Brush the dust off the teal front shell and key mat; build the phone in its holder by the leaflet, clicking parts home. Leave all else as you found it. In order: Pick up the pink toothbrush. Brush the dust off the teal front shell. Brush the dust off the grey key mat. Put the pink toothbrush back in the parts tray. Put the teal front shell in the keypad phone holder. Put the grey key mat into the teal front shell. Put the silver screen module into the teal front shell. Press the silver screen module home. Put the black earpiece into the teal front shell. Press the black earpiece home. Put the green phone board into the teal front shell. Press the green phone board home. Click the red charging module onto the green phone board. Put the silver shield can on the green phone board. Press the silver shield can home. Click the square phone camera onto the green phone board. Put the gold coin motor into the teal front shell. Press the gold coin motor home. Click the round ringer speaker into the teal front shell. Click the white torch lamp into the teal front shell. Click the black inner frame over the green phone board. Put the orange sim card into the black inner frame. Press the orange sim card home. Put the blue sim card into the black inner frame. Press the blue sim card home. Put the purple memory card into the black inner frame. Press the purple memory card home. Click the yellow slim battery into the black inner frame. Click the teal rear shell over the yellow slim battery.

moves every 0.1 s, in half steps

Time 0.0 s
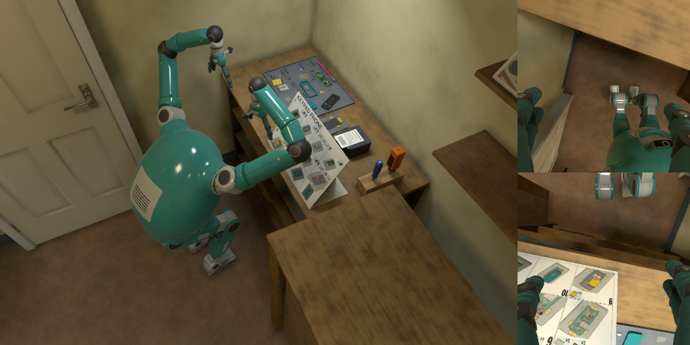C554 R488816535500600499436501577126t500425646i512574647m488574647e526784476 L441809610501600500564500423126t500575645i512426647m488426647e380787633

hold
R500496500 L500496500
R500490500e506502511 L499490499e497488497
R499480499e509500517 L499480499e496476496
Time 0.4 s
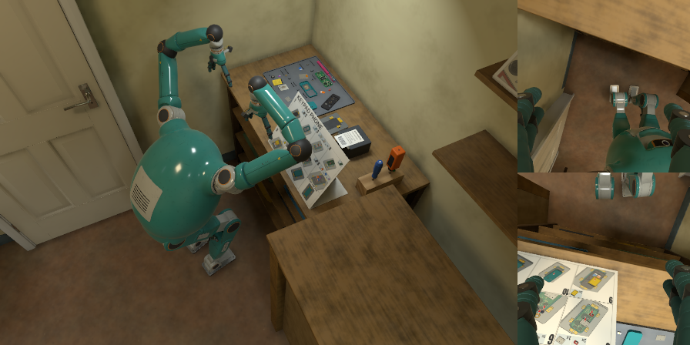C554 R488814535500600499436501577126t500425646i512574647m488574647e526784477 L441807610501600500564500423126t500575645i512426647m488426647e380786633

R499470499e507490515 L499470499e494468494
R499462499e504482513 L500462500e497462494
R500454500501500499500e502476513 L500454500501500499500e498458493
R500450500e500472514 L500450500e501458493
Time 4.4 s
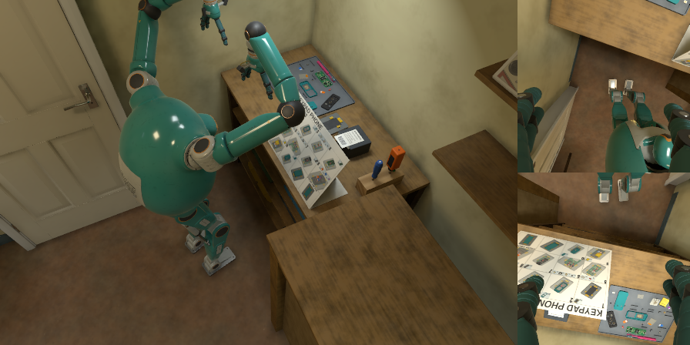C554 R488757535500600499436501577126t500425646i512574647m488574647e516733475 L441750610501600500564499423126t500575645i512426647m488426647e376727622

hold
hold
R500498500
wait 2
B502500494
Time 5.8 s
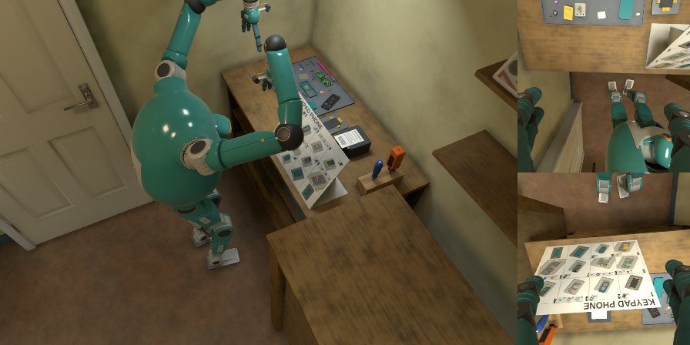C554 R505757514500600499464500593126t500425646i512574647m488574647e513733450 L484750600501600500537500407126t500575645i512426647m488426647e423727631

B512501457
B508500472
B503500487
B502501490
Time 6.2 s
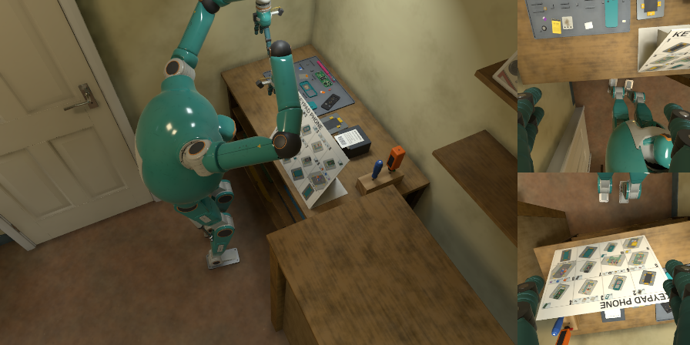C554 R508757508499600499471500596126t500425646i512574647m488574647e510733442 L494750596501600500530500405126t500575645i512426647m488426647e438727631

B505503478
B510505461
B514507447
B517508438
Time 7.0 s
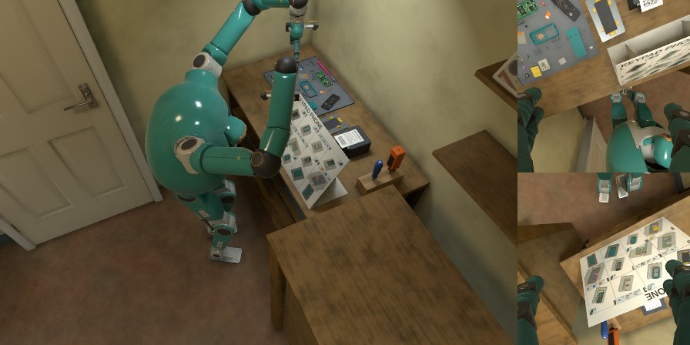C554 R512757486499600500503501600126t500425646i512574647m488574647e495733424 L527750574501600499497499400126t500575645i512426647m488426647e483727626

B511505459
B506503474
B502501490
hold
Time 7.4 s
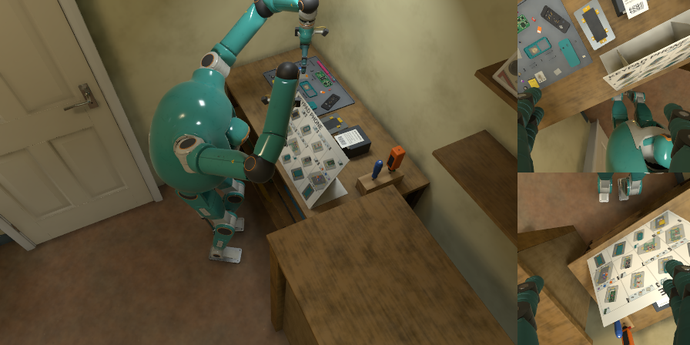C554 R512757482499600500510500600126t500425646i512574647m488574647e489733420 L533750568501600500491500400126t500575645i512426647m488426647e495727622

hold
hold
hold
hold
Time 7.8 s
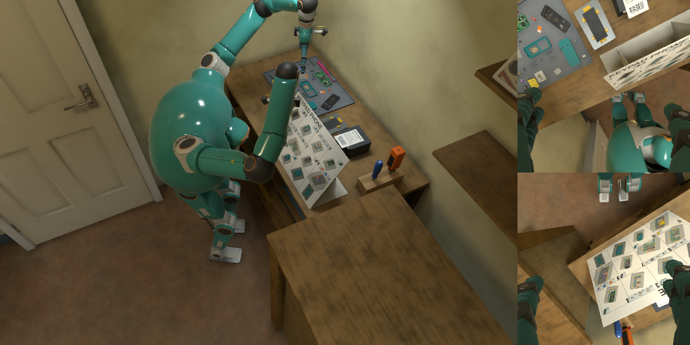C554 R512757482499600500509501600126t500425646i512574647m488574647e490733420 L533750568501600499491499400126t500575645i512426647m488426647e495727622

hold
Rt500501500i500499500m500499500 L500502504500498500500
Rt500509500i500491500m500491500 L501512527500486500500e479498523
Rt500512500i500488500m500488500 L504526556500470500500e461494540
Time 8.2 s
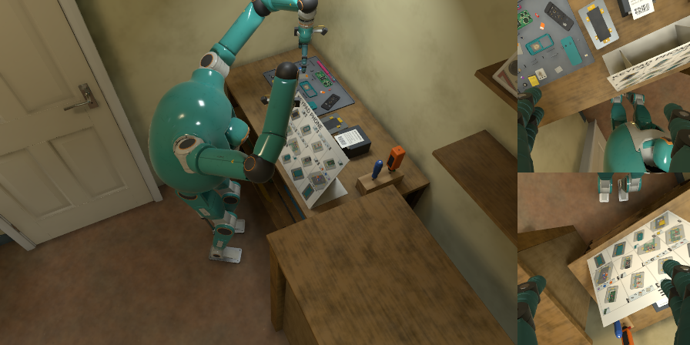C554 R512757481499600500510500600121t500430646i512568647m488568647e490733420 L533752572501600500499500400126t500575645i512426647m488426647e493727624

Rt500511500i500489500m500489500 L502538587500452500500e448508555
Rt500508499i500490499m500490499 L501548606500442500500e444522563
Rt500507500i500489500m500489500 L504554616500438500500
Rt500506500i500489500m500489500 L504556616501436502500
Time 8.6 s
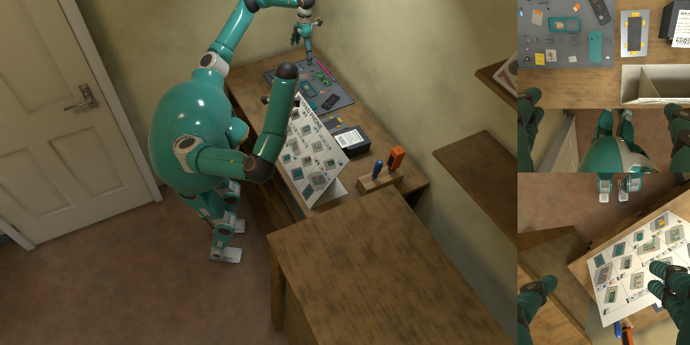C554 R512757482499600500510501600096t500441646i512555647m488555647e490733420 L534763595500600499541499409126t500575645i512426647m488426647e481731637

Rt500506500i500488500m500488500 L504552616502436499500
Rt500507500i500489500m500489500 L504552616502436499500
Rt500508500i500489500m500489500 L502554616502438499500
Rt500508500i500488500m500488500 L504554614502438499500
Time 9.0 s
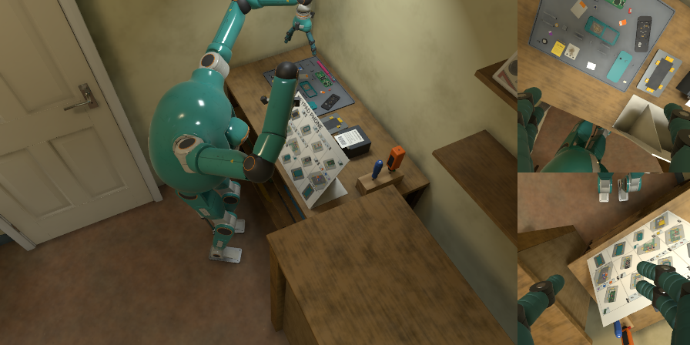C554 R512757482499600500509500600075t500449646i512542647m488542647e489732420 L535774621501600500579499439126t500575645i512426647m488426647e471739647

Rt500508500i500488500m500488500 L504554614501436502500
Rt500509500i500488500m500488500 L504552616501436502500
Rt500509500i500488500m500488500 L504552616502438499500
Rt500510500i500488500m500488500 L502554614504438499500
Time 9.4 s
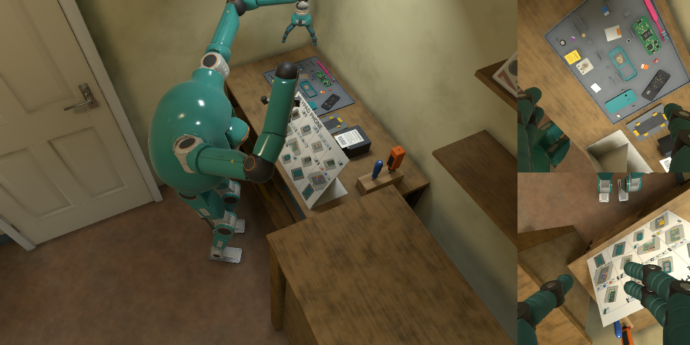C554 R512757482499600500510500600051t500460646i512528647m488528647e489732420 L536786646500600499599500483126t500575645i512426647m488426647e464744651

Rt500512500i500494500m500494500 L502552614504438499500
Rt500512500i500494500m500494500 L503552612502438499500
Rt500512500 L503546601502444499500
Rt500503499i500497499m500497499 L503538584502454499500
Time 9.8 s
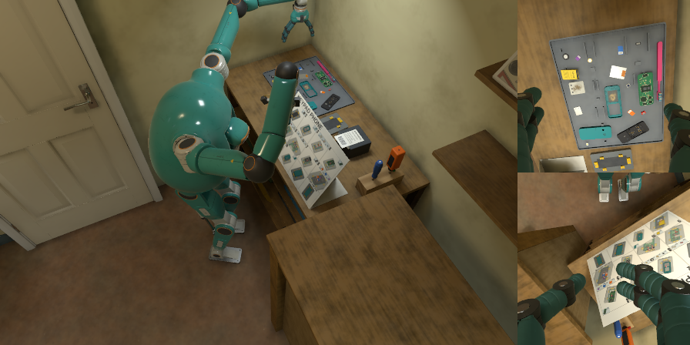C554 R512757482499600500510501600031t500473646i512521647m488521647e489732420 L537797669500600500596501527126t500575645i512426647m488426647e464747652

Rt500511497i500490497m500490497 L502528559502468499500
Rt500503500i500499500m500499500 L504518539502478499500
Rt500510498i500494499m500494499 L502508518502488499500
Rt500500501i500504501m500504501 L500502506
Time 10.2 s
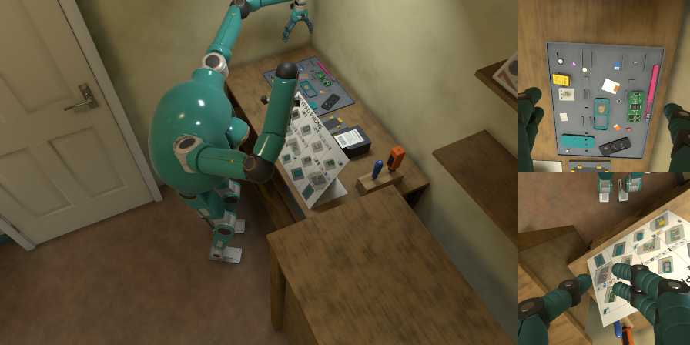C554 R512757482499600500510501600019t500480644i512516646m488516646e489732420 L537800676500600500591500541126t500575645i512426647m488426647e468748651

Rt500500501
Ri500504501m500504501
L499504498500498500500t500496500i500504500m500504500
L499522498500484500500t500488500i500512500m500512500
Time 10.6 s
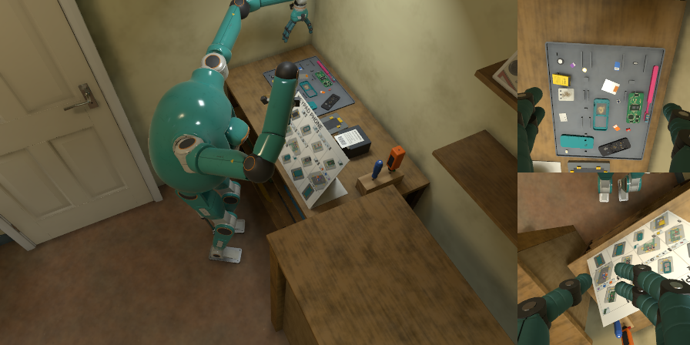C554 R512757482499600500510501600024t500479646i512520647m488520647e489732420 L537801676500600500590500543126t500573646i512428647m488428647e467748652

L500540500502468499500t500488500i500512500m500512500
L500548500502460499500t500490500i500511500m500511500
L500546500500462500500t500493500i500511500m500511500e499502498
L500530500500476500500t500494500i500511500m500511500e501498497
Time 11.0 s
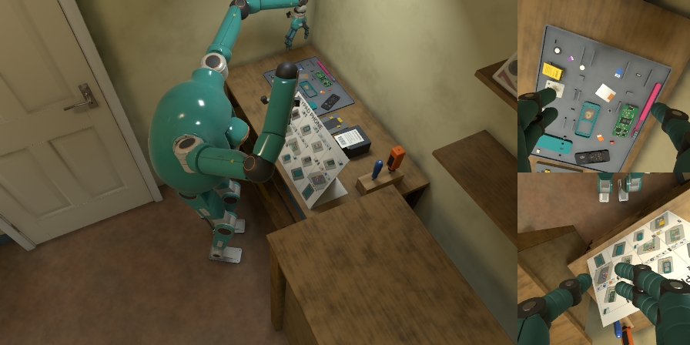C554 R512757482499600499509501600024t500479646i512520647m488520647e489732420 L537811677499600500575500566099t500560646i512443647m488443647e467749652

Lt500494500i500511500m500511500
Lt500494500i500511500m500511500
Lt500493500i500511500m500511500
Lt500492500i500511500m500511500
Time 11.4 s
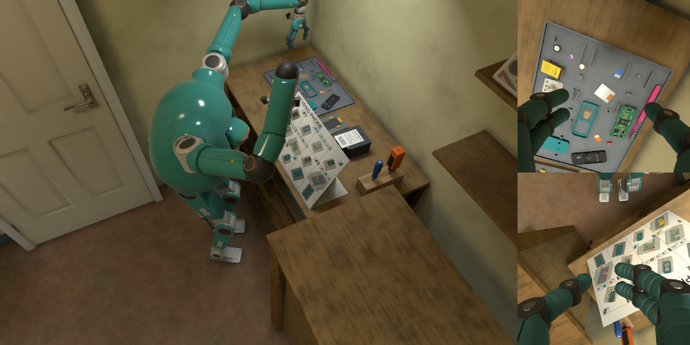C554 R512757482499600499510501600024t500479646i512520647m488520647e490733420 L537811676500600501574500567079t500552646i512456647m488456647e467749652

Lt500491500i500512500m500512500
L500500500t500491500i500512500m500512500
Lt500491500i500512500m500512500
Lt500492500i500512500m500512500
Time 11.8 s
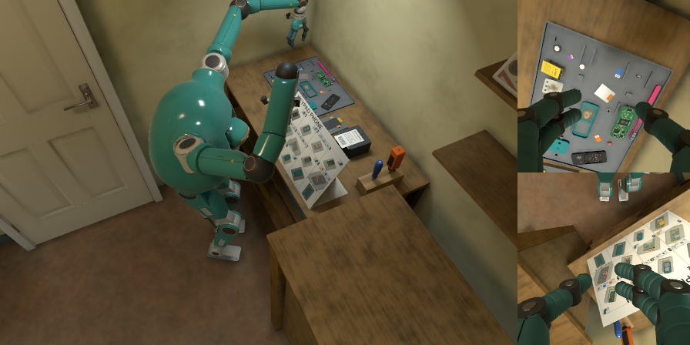C554 R512757482499600500510501600024t500479646i512520647m488520647e490733420 L537811676500600501575500567055t500542646i512470647m488470647e467749652

Lt500489500i500513500m500513500
Lt500488500i500513500m500513500
Lt500488500i500513500m500513500 B499501499
Lt500487499i500506499m500506499 B496505491
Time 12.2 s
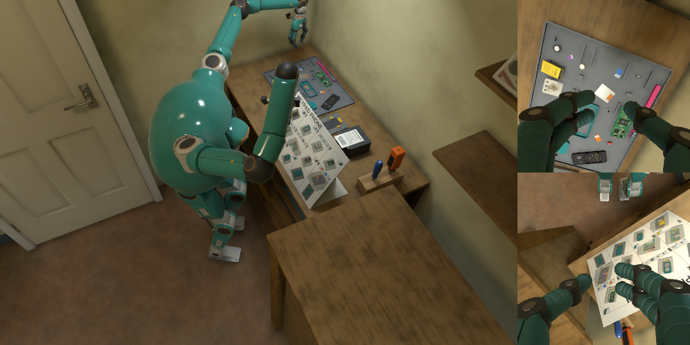C554 R512757481499600500510500600024t500479646i512520647m488520647e489733420 L538811676500600501575500566027t500529646i512484647m488484647e467749652

Lt500486499i500505499m500505499 B491513476
Lt500487500 B486521461
Lt500497499i500504499m500504499 B482527451
Lt500491496i500511497m500511497 B480530447
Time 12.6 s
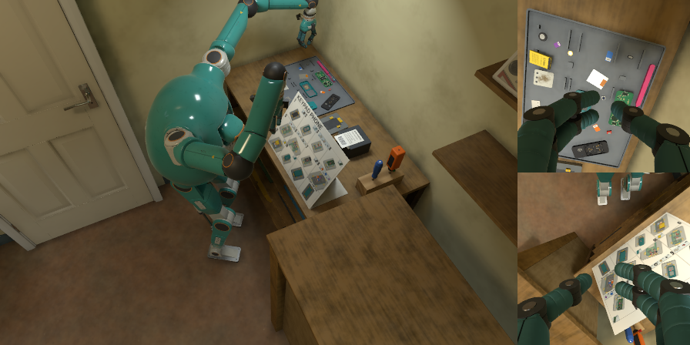C554 R501757482499600500522500598024t500479646i512520647m488520647e474733423 L551811672500600501582500557012t500517645i512488646m488488646e476749656

Lt500497499i500501500m500501500 B481530447
Lt500489497i500505498m500505498 B483527453
R503502498 Lt500501502i500495502m500495502 B487520463
Lt500500501i500500501m500500501 B492512477
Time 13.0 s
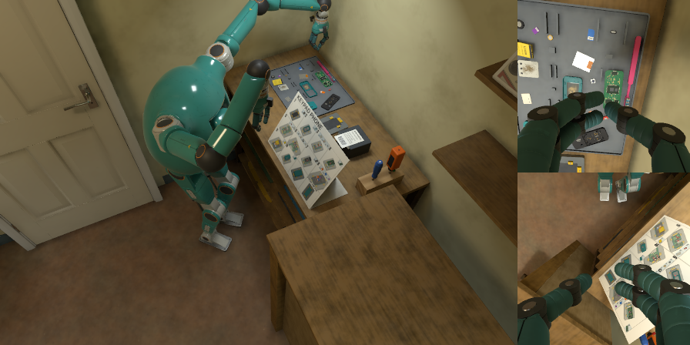C554 R490757485499600499535501594024t500479646i512520647m488520647e453733429 L564812666500600500589500545002t500510644i512491645m488491645e489749660

Lt500504503i500496502m500496502 B496505489
Lt500502501 B493506486
B485513471
B476521454
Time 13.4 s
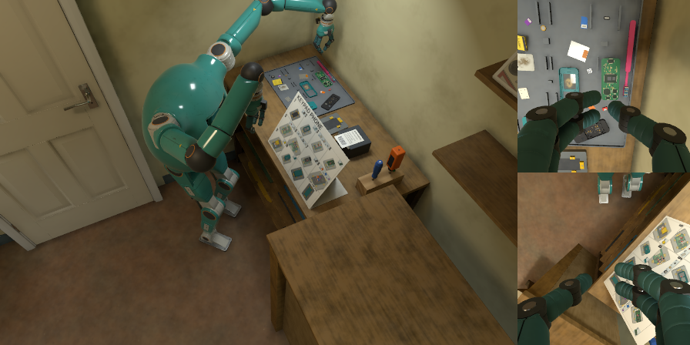C554 R484757483499600500541500591024t500479646i512520647m488520647e445733432 L569811660500600501592500539007t500513645i512489647m488489647e493749660

Li500499500m500499500 B470526443
B469528440
B472525446
B478519458
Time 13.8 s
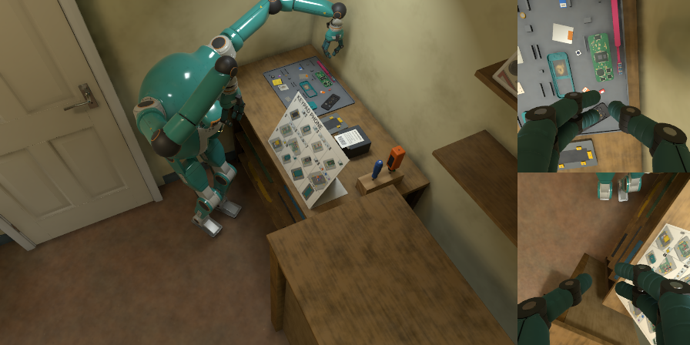C554 R464757490499600500556501583024t500479646i512520647m488520647e418733445 L579811650500600500597500523008t500513645i512488647m488488647e505749661

B487511475
B494505488
B491504485
B481508468
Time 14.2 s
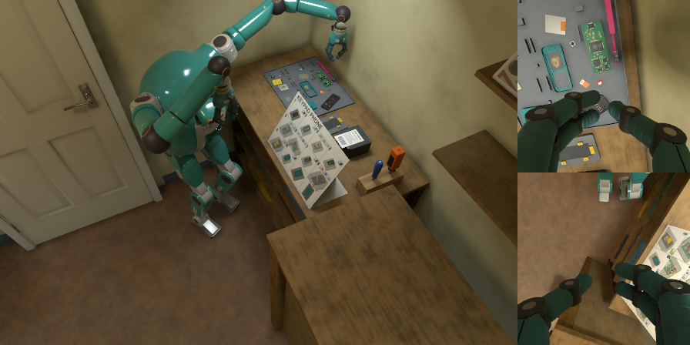C554 R459757490499600500561500580024t500479646i512520647m488520647e408733450 L582812643500600501598500517008t500513645i512488647m488488647e509749661

B470514451
B464518442
B463519441
B467516447
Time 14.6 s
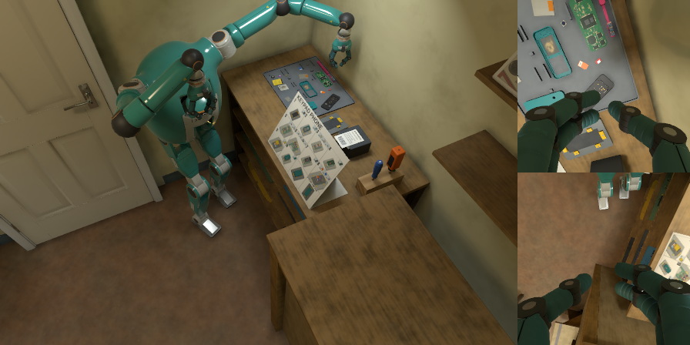C554 R436757500500600500573500568024t500479646i512520647m488520647e382732466 L584811629500600500600500500008t500513645i512488647m488488647e515749657

B476512460
B487506477
hold
hold
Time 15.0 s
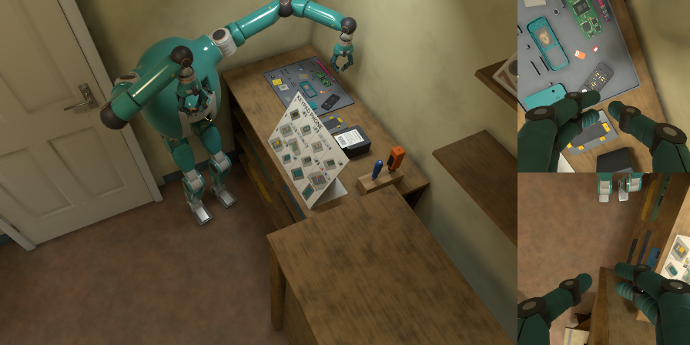C554 R430757503499600500577501564024t500479646i512520647m488520647e370733475 L585811623500600501600500494008t500513645i512488647m488488647e518749655

hold
hold
hold
hold
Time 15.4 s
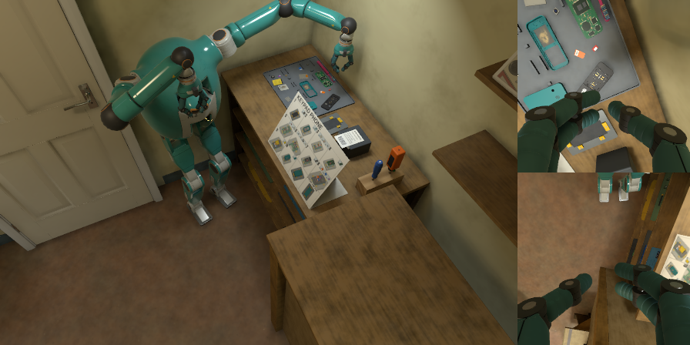C554 R430757502499600500577501564024t500479646i512520647m488520647e370733474 L585811623500600501600500494008t500513645i512488647m488488647e518749655

hold
hold
L495512524500498500500
L488526554500494500500
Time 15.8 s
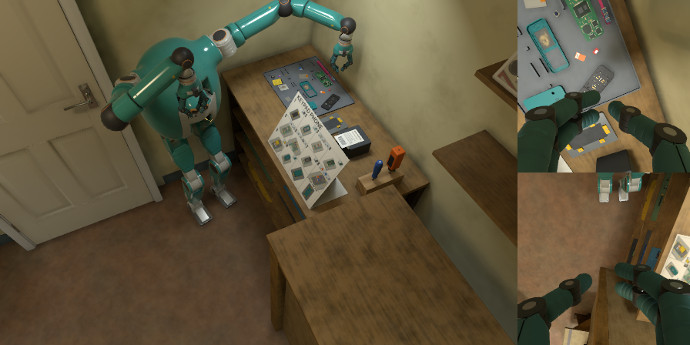C554 R430757502499600500577501564024t500479646i512520647m488520647e370733475 L585813626500600501600500496008t500513645i512488647m488488647e518749656

L483540585500486500500
L480550601500478500500
L476554608500474500500
L476554608500474500500
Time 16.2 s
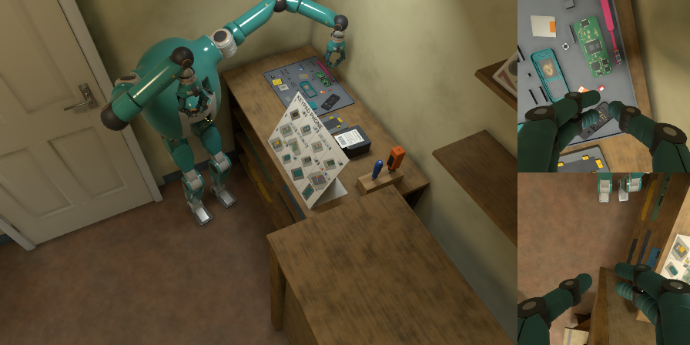C554 R430757502499600500577500564024t500479646i512520647m488520647e370733475 L580824648500600501599500512008t500513645i512488647m488488647e511750667

L476554608498474499500
L478554609498474499500
L478554609500474500500
L478552604503474499500
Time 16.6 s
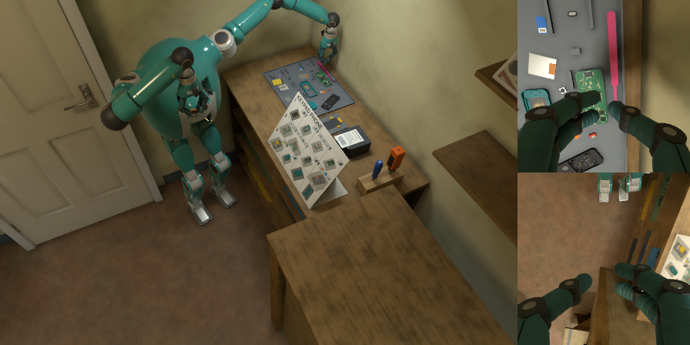C554 R430757502499600500577500564024t500479646i512520647m488520647e370733475 L576836671500600500595500532008t500513645i512488647m488488647e507750673

L480550590501478498500
L486548573500484500500
L491540549
L495532524
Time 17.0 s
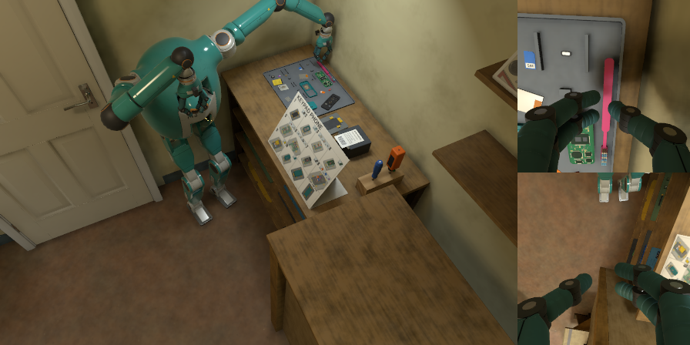C554 R430757502499600500577501564024t500479646i512520647m488520647e370733475 L573846685500600500591500541008t500513645i512488647m488488647e509752671

L498518508
L499506502501500498500
hold
hold
